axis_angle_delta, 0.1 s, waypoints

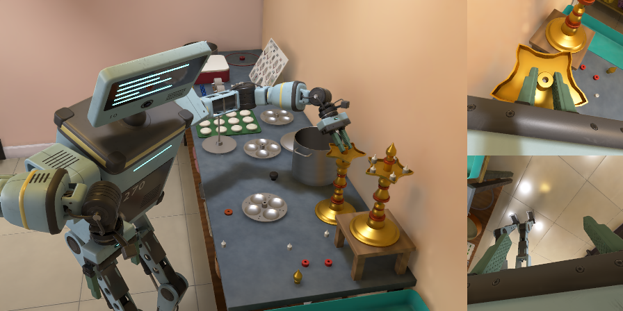R 373 -374 383, 0 0 -100, 0 -100 0, 110. L 560 562 306, 69 -32 -66, -43 -90 -1, 22. Base. Camera 994 -837 1169, -46 71 -54, 84 55 0

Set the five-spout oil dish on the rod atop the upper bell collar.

right position: 0.0 0.0 -0.1; rotation: -0.69 0.72 -0.01 0.1
left position: 0.0 0.0 -2.1; rotation: -0.86 -0.51 -0.09 0.6; gripper: 0.0
base: 0.0 0.0 0.0
